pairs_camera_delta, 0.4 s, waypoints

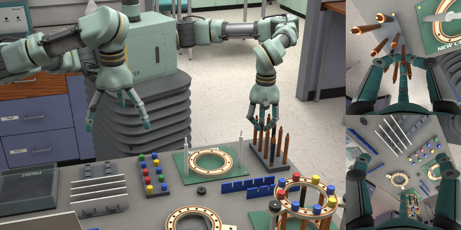R -138 7 984, 3 88 47, 85 -27 46, 142, tips 0 -82 147, 71 41 147, -71 41 147. L 287 35 1231, 4 89 46, -94 19 -29, 10, tips 0 13 147, 11 -6 147, -12 -6 147. Base. Camera 730, -3 -88 -47

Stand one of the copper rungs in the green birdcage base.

R: position x=+0 y=+0 z=+0 | L: position x=-11 y=-26 z=-18 rotation rx=+0.2 ry=-4.1 rz=-1.9 grip=-10 thumb thumb_x=+0 thumb_y=-16 thumb_z=-9 index index_x=-20 index_y=+12 index_z=-14 middle middle_x=+19 middle_y=+11 middle_z=-13 | base forward=+0 left=+0 turn_left=+0.0
